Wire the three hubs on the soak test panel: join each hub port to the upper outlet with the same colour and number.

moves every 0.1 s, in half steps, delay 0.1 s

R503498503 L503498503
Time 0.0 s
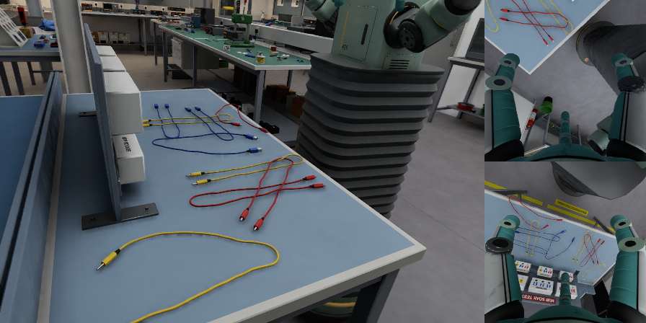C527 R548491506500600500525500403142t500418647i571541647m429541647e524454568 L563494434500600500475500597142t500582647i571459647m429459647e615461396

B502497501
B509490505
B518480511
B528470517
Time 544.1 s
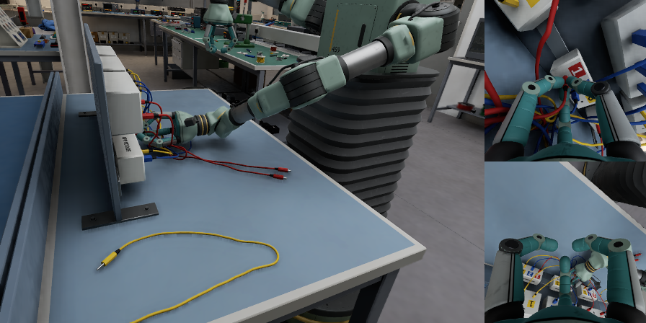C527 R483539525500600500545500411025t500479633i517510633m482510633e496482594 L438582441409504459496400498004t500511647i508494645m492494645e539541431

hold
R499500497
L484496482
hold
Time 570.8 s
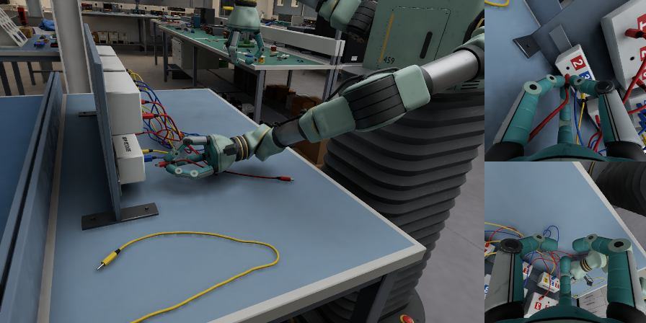C527 R503539480499600499556500417026t500479633i518510633m481511633e521477548 L466582401410509457491400496005t500514646i509497646m493496646e565537389

R507498505501516498500
hold
hold
Lt501487493m506506496
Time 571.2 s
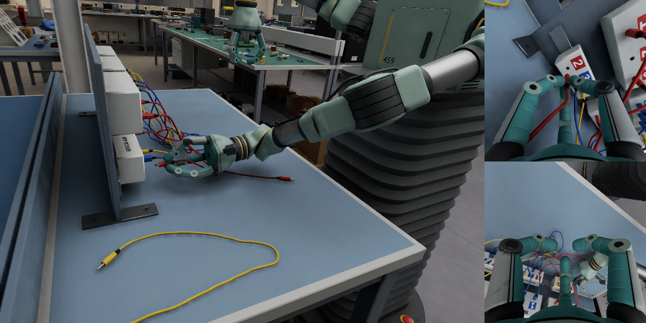C527 R504539482500600500543500410026t500479633i518510633m481511633e521477550 L466582401410509457491400496005t500514646i509497646m493496646e565537389

hold
hold
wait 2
R503496497 L505496498
hold
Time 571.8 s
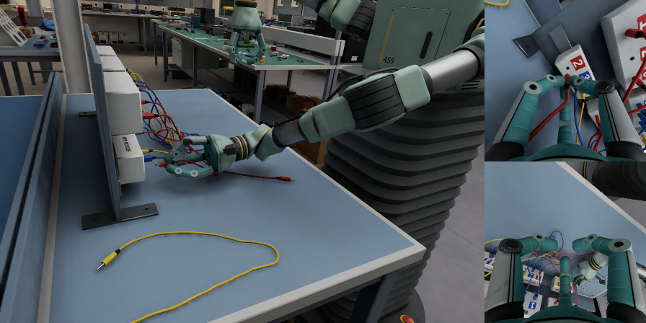C527 R503539482500600500543500410026t500479633i518510633m481511633e521477550 L466582401410509457491400496005t500514646i509496646m493496646e565537389

hold
hold
L494496493
L486496487
L480496485
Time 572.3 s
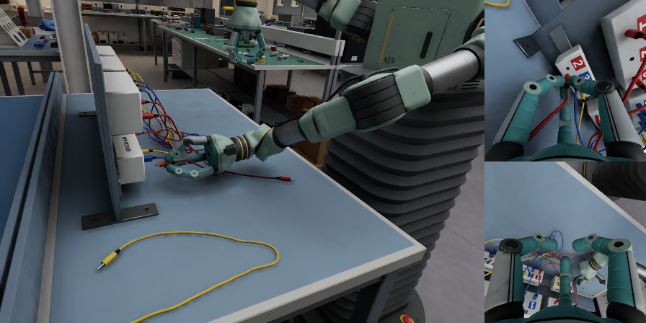C527 R504539481500600500543500410026t500479633i518510633m481511633e521477550 L466582401410509457491400496005t500514646i509496646m493496646e565537389

L480496487
L482496490
L486498492
L491498492499500502500m505506496
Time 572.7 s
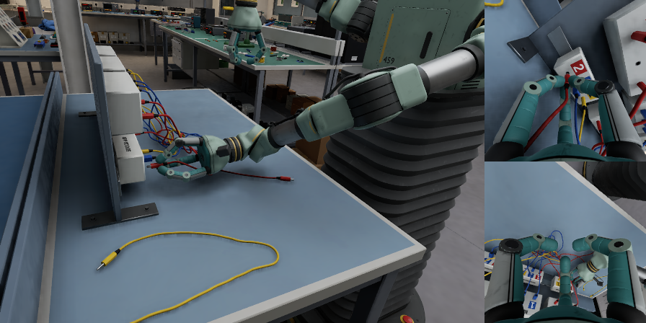C527 R503539481500600500543500410026t500479633i518510633m481511633e521477550 L462582398410509457492400496005t500514646i509496646m493496646e564536392

L494498493
L496498494498498504500
L496496494498498504500t501486492i489511492m507507495
Lt501485492i488512491m509508494
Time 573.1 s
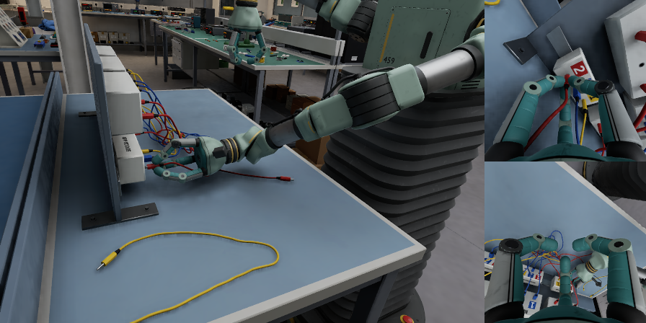C527 R504539481500600500543500410026t500479633i518510633m481511633e521477549 L460582398410508457492400497005t500514646i509496646m493496646e564537394

Lt501485492i487513490m511509493
Lt501485492
Lt501485492
Lt501485492
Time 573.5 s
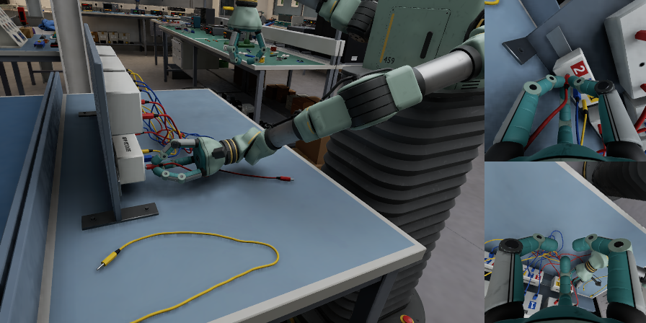C527 R504539481500600500543500410026t500479633i518510633m481511633e521477549 L460583398410507457493400497004t500513645i509496646m494496646e564538395

L499494493
L495494491
L492494488
L488492486
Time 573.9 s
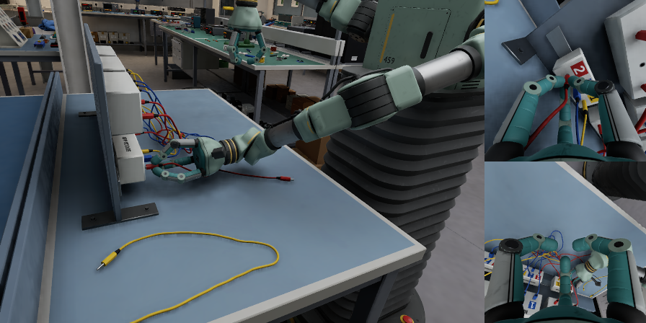C527 R504539481500600500543500410026t500479633i518510633m481511633e521477549 L460583398410507457493400497004t500513645i509496646m494496646e564538395

L486492483e501510513
L484492482e501512513
L485492480
hold
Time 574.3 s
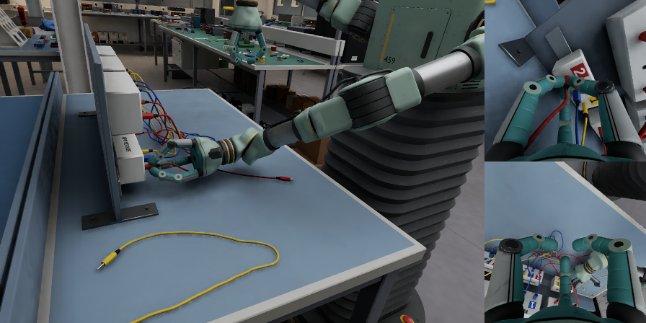C527 R504539481500600500543500410026t500479633i518510633m481511633e521477549 L458583397410507457493400497004t500513645i508496646m494496646e564539396

Lt500487494i483508489m516510489
hold
hold
L498494490
L503494493
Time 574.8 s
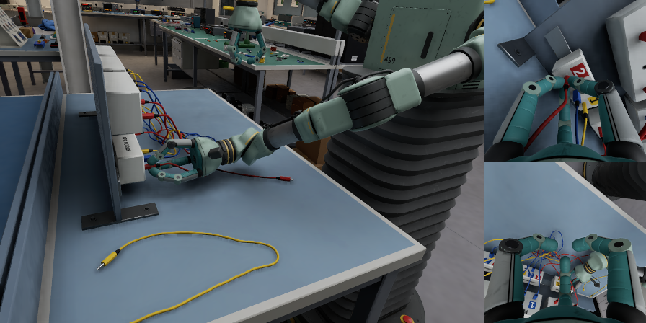C527 R504539482500600500543500410026t500479633i518510633m481511633e521477549 L458582397410507457493400497004t500513645i508495645m494495645e564540396

L506496496
L507496499
L507496499
hold
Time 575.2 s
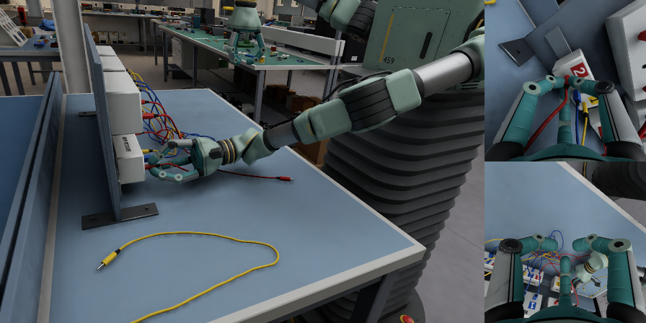C527 R503539481500600500543500410026t500479633i518510633m481511633e521477549 L458583397410507457494400497004t500514646i508496645m494495646e564540395

Lt500489495i486508492m513509491
Lt500491496i489506494m511507493
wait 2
Lt500495498i494503497m506504497
Lt500499500i499500500m501500500
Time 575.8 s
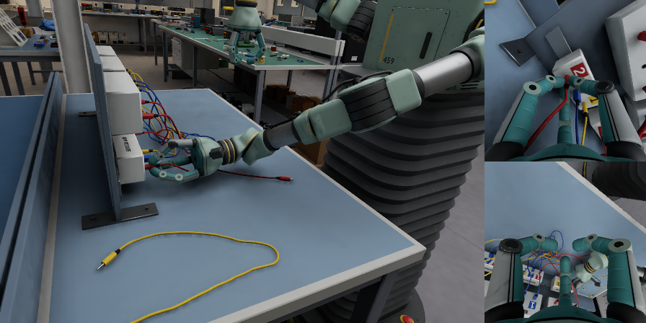C527 R503539481500600500543500410026t500479633i518510633m481511633e521477549 L459582397410507457494400497005t500514646i509495646m493495646e564540395

Lt500501500i501499500m499499500
Lt500503499i502499499m498499499
Lt500504499i503498499m497499499
Lt500507500i508496500m491495499
L504496500t500504501m490495500
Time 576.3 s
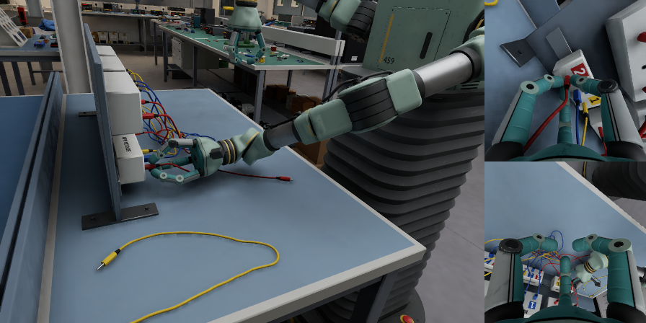C527 R503539481500600500543500410026t500479633i518510633m481511633e521477549 L459582397410507456494400497012t500518646i511494645m490493646e564540395

Li506497501m493497501
hold
hold
L506496501
L508496501
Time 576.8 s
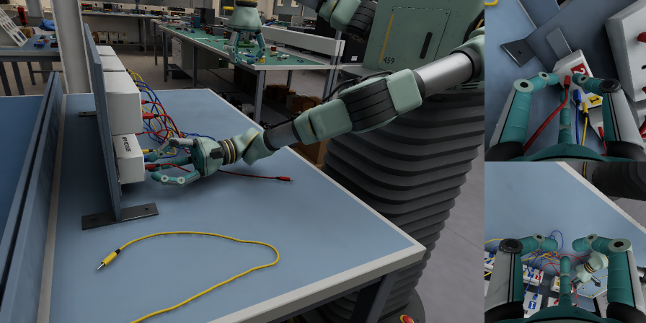C527 R504539481500600500543500410026t500479633i518510633m481511633e521477549 L459582397410507456494400497025t500521647i518490646m482490647e564540395

L514496504
L517496505
L530494511
L548490521
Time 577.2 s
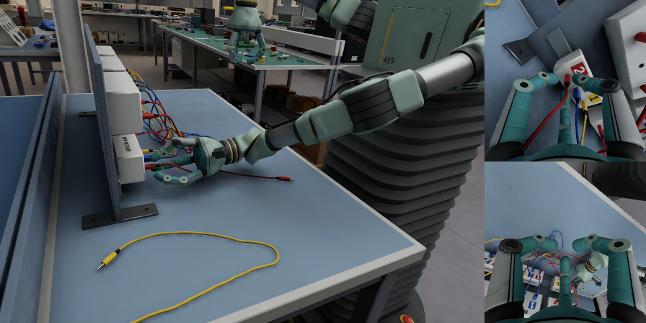C527 R503539481500600500543500410026t500479633i518510633m481511633e521477549 L461582398410507456494400497026t500521647i518490646m482490647e565539393

R507500490500502500500 L567470527
R514504473500504500500 L578440531500504500500e516478433
R524512445501506498500 L586414517500506500500e519462417
R535520413501510498500 L594406495500506500500e529454403
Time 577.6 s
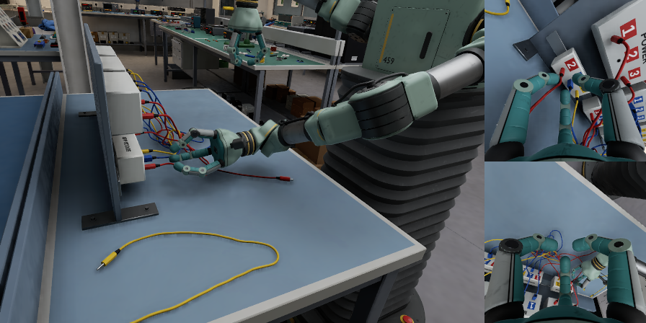C527 R504540479500600500542500409026t500479633i518510633m481511633e521478548 L471576403410507458493400497026t500521647i518490646m482490647e567539385

R542530387501512498500 L597416461500506500500
R546532374499514497500e466510381 L597432431502506501500
R548534373500514496500 L595446410500506500500
R547532375500514496500 L594452403500506500500
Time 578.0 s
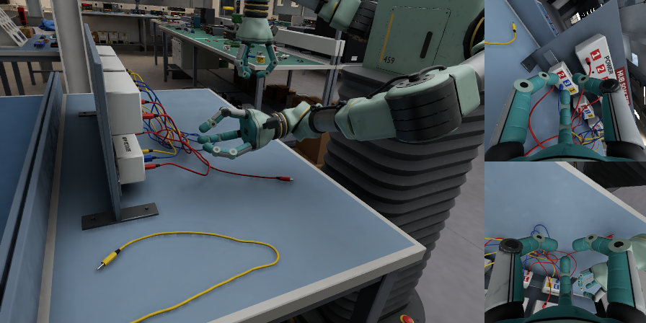C527 R511545460502600500535500406026t500479633i518510633m481511633e515479532 L488563396408508461492400497026t500521647i518490646m482490647e574531366

R549534375499514497500 L594452403501506498500e586446391
R549534375499514497500 L596452404501506498500e591438400
R549534375499514497500 L596452404501506498500e599434407
R547532376499514497500 L593454405500506500500e609436414
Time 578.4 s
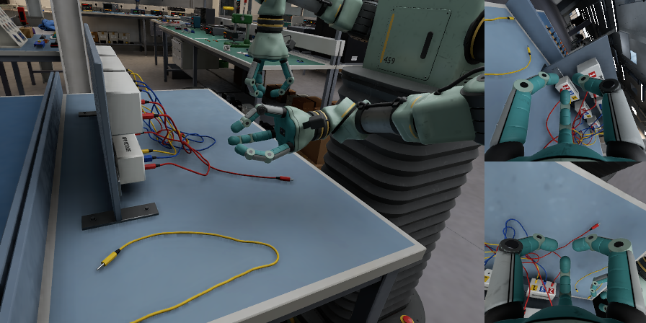C527 R519551437504600500527499404026t500479633i518510633m481511633e512482510 L504555379407509465491400497026t500521647i518490646m482490647e589523346

R545542380499514497500 L590454406500506500500e619436421
R542556387499514497500 L590454408500506500500e624440434
R536580411499510497500 L583458418501506498500
R522602444 L571464431e621466456
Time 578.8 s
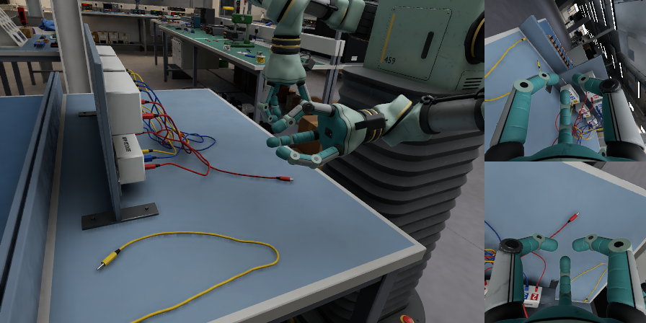C527 R527560416506600500519499402026t500479633i518510633m481511633e514489488 L520548362406510469491400497026t500521647i518490646m482490647e610511332

R511608474498502499500 L554472449e600488471
R504602495 L536480467500502500500
R501578503 L520486485
R500552504
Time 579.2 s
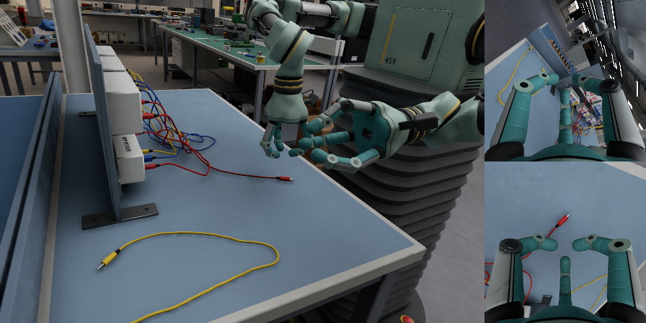C527 R529578410507600500517499401026t500479633i518510633m481511633e516502479 L530543353405510471490401496026t500521647i518490646m482490647e629507326

R501528503
hold
hold
R501498503
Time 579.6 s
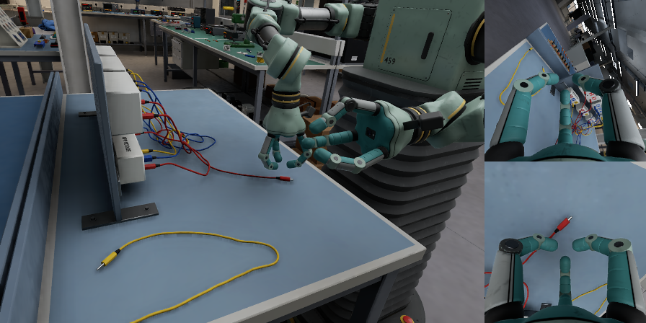C527 R529584410507600500517499401026t500479633i518510633m481511633e516507478 L530543352405510471490401496026t500521647i518490646m482490647e631507325

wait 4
R499498506 L500496504
L498496506
R499498506
hold
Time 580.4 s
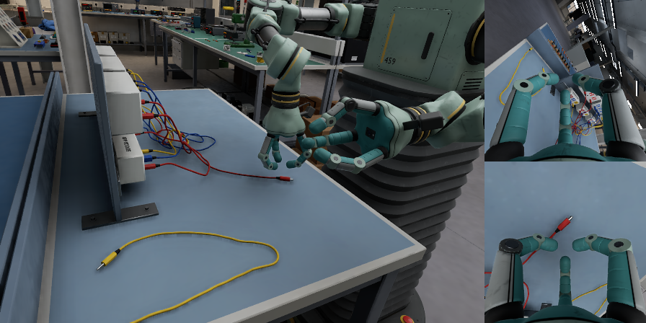C527 R529584411507600500517499401026t500479633i518510633m481511633e516507479 L530543353405510471490401496026t500521647i518490646m482490647e631507325

hold
hold
R508504506
R517512507500502500500
R531528513500504500500
